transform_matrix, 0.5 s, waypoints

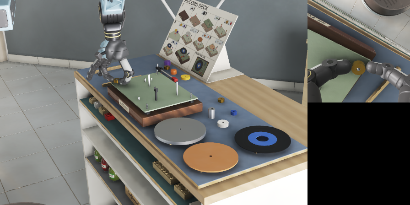R 511 67 75, 0 0 -100, -64 76 0, 26, tips 0 -26 158, 30 115 164, 0 24 160, -30 113 167. Base. Camera 291 -1661 795, 19 89 -42, 97 -22 -4
matrix: -0.765 -0.644 0.001 0.511 -0.644 0.765 0.000 0.067 -0.001 -0.001 -1.000 0.075; gripper: 0.026; thumb: 0.000 -0.026 0.158; index: 0.030 0.115 0.164; middle: 0.000 0.024 0.160; ring: -0.030 0.113 0.167
base: 0.000 0.000 0.000

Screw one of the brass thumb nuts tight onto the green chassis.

matrix: -0.097 -0.995 0.000 0.510 -0.995 0.097 -0.001 0.067 0.001 0.000 -1.000 0.075; gripper: 0.025; index: 0.030 0.125 0.157; middle: 0.000 0.021 0.160; ring: -0.030 0.125 0.157
